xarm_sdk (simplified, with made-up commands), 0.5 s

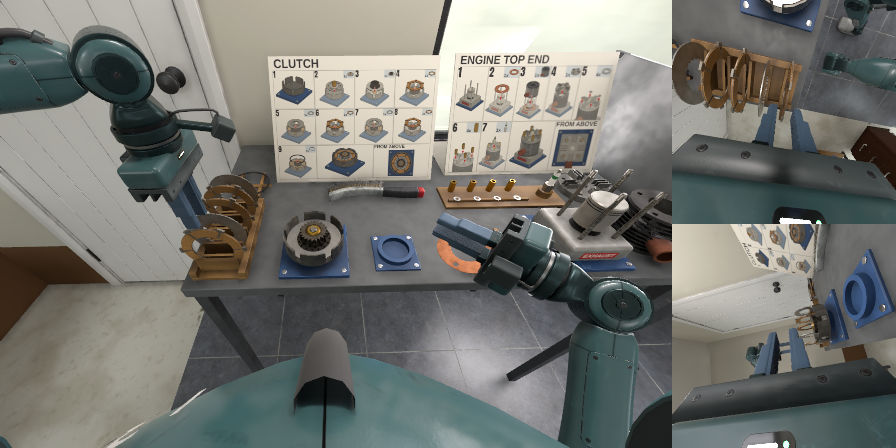R 390 -182 136, 64 77 1, 0 1 -100, 16. L 417 213 147, 0 -1 -100, -100 1 0, 20. Base. Camera 110 -2 434, 70 -2 -72, -3 -100 0
right.set_servo_cartesian([389.6, -181.7, 136.0, -89.4, 0.5, -39.8])
right.set_gripper_position(121)
left.set_servo_cartesian([417.4, 213.1, 147.4, 179.8, -0.3, -90.6])
left.set_gripper_position(158)
base.move(0.0, 0.0, 0.0)

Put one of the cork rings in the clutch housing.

right.set_servo_cartesian([389.6, -181.8, 136.0, -89.4, 0.5, -39.8])
left.set_servo_cartesian([415.7, 210.9, 134.3, 179.8, -0.2, -90.5])
base.move(-0.2, -0.2, 0.0)
